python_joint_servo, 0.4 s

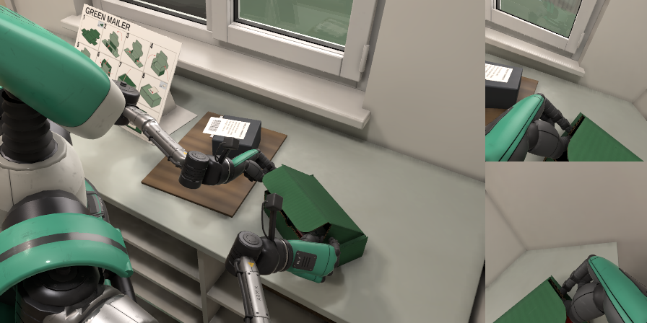R joints 82 58 -99 129 0 -75 165, 544 -133 882, 67 51 -53, 61 -79 1, 0, tips 12 33 124, 17 51 125, 6 45 63, -10 43 56, -22 41 51. L joints 61 44 -78 126 -6 -86 154, 536 73 880, 69 -48 -54, -58 -82 0, 0, tips 13 -35 125, 17 -54 126, 6 -45 63, -10 -43 56, -22 -42 51. Torso joints 199. Base. Camera 136 -596 1618, 31 68 -66, 91 -41 1
right.servo_j([1.437, 1.009, -1.726, 2.247, -0.006, -1.303, 2.885])
right.gripper.move(0.000)
right.move_thumb(0.012, 0.033, 0.124)
right.move_index(0.017, 0.051, 0.125)
right.move_middle(0.006, 0.045, 0.063)
right.move_ring(-0.010, 0.043, 0.056)
right.move_little(-0.022, 0.041, 0.051)
left.servo_j([1.059, 0.763, -1.355, 2.193, -0.108, -1.509, 2.680])
left.gripper.move(0.000)
left.move_thumb(0.013, -0.035, 0.125)
left.move_index(0.017, -0.054, 0.126)
left.move_middle(0.006, -0.045, 0.063)
left.move_ring(-0.010, -0.043, 0.056)
left.move_little(-0.022, -0.042, 0.051)
torso.move(0.199)
base.move(0.000, 0.000, 0.000)

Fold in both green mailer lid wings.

right.servo_j([1.359, 1.012, -1.693, 2.225, -0.059, -1.255, 2.885])
right.move_thumb(0.015, 0.054, 0.117)
right.move_index(0.020, 0.032, 0.116)
right.move_ring(-0.011, 0.042, 0.056)
right.move_little(-0.021, 0.041, 0.051)
left.servo_j([1.035, 0.779, -1.376, 2.178, -0.139, -1.445, 2.704])
left.gripper.move(0.001)
left.move_thumb(0.015, -0.058, 0.117)
left.move_index(0.020, -0.031, 0.116)
left.move_middle(0.006, -0.044, 0.063)
left.move_ring(-0.011, -0.042, 0.056)
